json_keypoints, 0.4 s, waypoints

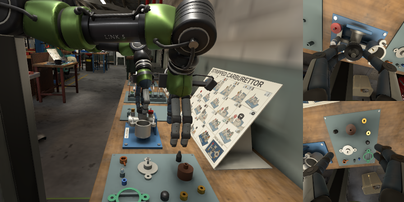R 481 -247 147, 0 0 -100, 0 -100 0, 99, tips 0 -59 145, 12 57 147, -12 57 147. L 410 16 106, 0 1 -100, 21 -98 -1, 38, tips 0 30 145, 12 -26 146, -12 -26 146. Base. Camera 388 -641 331, 8 96 -28, 100 -7 6
{"right": {"points": [480.3, -247.5, 266.8, 480.6, -187.9, 146.8, 480.8, -307.0, 146.8], "thumb": [0.0, -58.7, 145.4], "index": [11.5, 57.5, 146.7], "middle": [-11.5, 57.5, 146.7]}, "left": {"points": [410.1, 14.9, 225.7, 416.0, -12.2, 105.4, 403.9, 44.5, 106.0], "thumb": [0.0, 29.5, 144.7], "index": [11.5, -25.6, 146.1], "middle": [-11.5, -25.6, 146.0]}, "base": [0.0, 0.0, 0.000]}

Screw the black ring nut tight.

{"right": {"points": [480.2, -247.9, 266.7, 480.5, -188.3, 146.7, 480.7, -307.5, 146.7], "thumb": [0.0, -59.0, 145.4], "index": [11.5, 57.6, 146.0], "middle": [-11.5, 57.6, 146.1]}, "left": {"points": [409.0, 14.7, 225.3, 393.3, -0.3, 105.3, 424.6, 30.5, 105.4], "thumb": [0.0, 17.9, 142.0], "index": [11.5, -15.3, 143.4], "middle": [-11.5, -15.6, 144.0]}, "base": [-0.4, -0.3, 0.000]}
